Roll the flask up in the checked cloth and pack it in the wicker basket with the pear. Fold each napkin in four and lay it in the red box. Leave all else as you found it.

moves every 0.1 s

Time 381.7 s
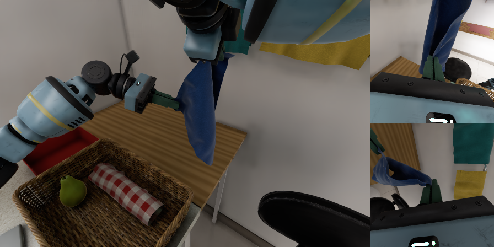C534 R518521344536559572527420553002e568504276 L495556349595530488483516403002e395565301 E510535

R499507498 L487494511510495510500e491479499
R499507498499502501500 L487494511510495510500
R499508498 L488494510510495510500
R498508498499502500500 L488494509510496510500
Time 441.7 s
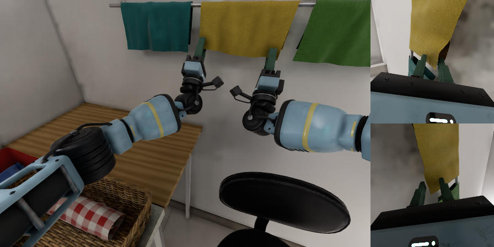C534 R566528383525429566475429434033e589541284 L516524401525429566525570567028e447563311 E510535

R501497502 L501497503
R501499501
L500500500500500500497
L500500500500500500509
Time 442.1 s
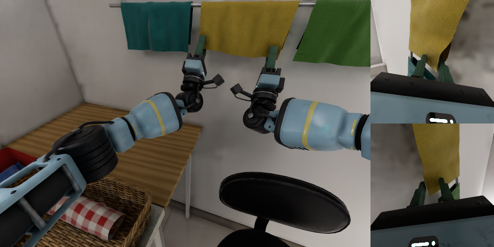C534 R567527384525429566475429434033e589540284 L516523402525429566525571566026e448562311 E510535

hold
hold
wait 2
R500500500500500500489 L500500500500500500490
hold
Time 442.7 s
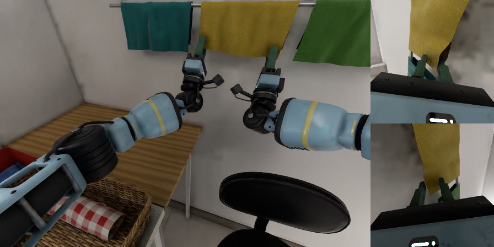C534 R567527384525429566475429434031e589540284 L516523402525429566525571566027e448562311 E510535

hold
R500500501
hold
hold
